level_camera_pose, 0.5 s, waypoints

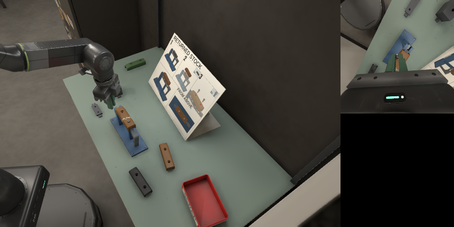R -217 683 589, 0 100 0, 29 0 96, 8. Base. Camera 865, 2 78 63, 100 -2 0
R446671397500600500529500596008 B500500500

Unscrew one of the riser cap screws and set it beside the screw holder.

R426680407500600500598500521000
